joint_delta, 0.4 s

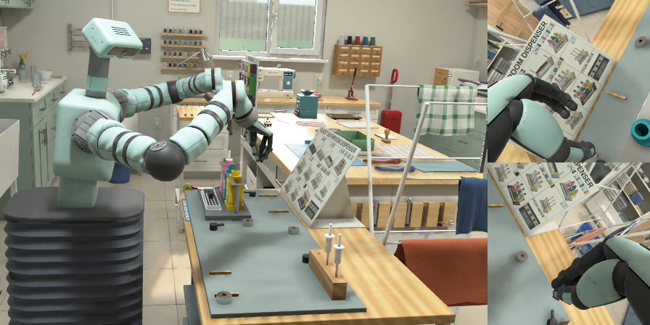R joints 59 73 -22 113 110 -102 60, 493 -256 275, 0 0 -100, 94 34 0, 0, tips 12 35 104, 20 41 105, 5 41 105. L joints 84 65 -52 115 102 -93 75, 498 146 267, 1 0 -100, -92 38 -1, 41, tips 13 -13 104, 20 -66 106, 6 -66 105. Torso joints 248. Base. Camera 184 -1741 631, 17 96 -24, 99 -16 5

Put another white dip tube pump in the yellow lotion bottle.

R518501488517504489527500t500504499i500499499m500499500 L488523512518504511493500t500500500i500500500m500500500 B528441500
